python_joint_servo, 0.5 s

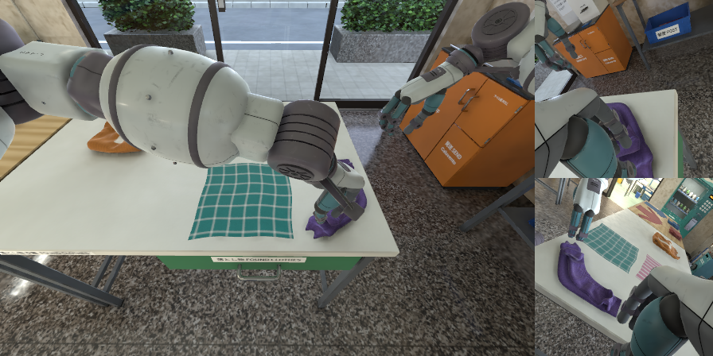R joints 125 62 -90 84 126 -80 -73, 742 -377 936, 0 1 -100, -3 100 1, 31, tips 21 32 153, 30 83 155, 6 84 154. L joints 129 26 -99 131 62 -63 59, 498 -137 877, -5 7 -100, -58 81 9, 20, tips 21 -38 153, 30 -78 155, 6 -78 155. Torso joints 331. Base. Head 0 48. Camera 244 0 1279, 67 0 -74, 0 -100 0
right.servo_j([2.190, 1.090, -1.568, 1.460, 2.202, -1.393, -1.281])
right.gripper.move(0.031)
right.move_thumb(0.021, 0.032, 0.153)
right.move_index(0.030, 0.083, 0.155)
right.move_middle(0.006, 0.084, 0.154)
left.servo_j([2.245, 0.445, -1.720, 2.278, 1.080, -1.108, 1.025])
left.gripper.move(0.020)
left.move_thumb(0.021, -0.038, 0.153)
left.move_index(0.030, -0.078, 0.155)
left.move_middle(0.006, -0.078, 0.155)
torso.move(0.331)
base.move(0.000, 0.000, 0.000)
head.move(0.003, 0.838)

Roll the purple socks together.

right.servo_j([2.199, 1.092, -1.565, 1.462, 2.202, -1.398, -1.276])
right.move_index(0.030, 0.084, 0.154)
left.servo_j([2.198, 0.472, -1.745, 2.313, 0.899, -1.059, 1.094])
left.gripper.move(0.031)
left.move_thumb(0.021, -0.033, 0.153)
left.move_index(0.030, -0.084, 0.155)
left.move_middle(0.006, -0.084, 0.155)
torso.move(0.327)
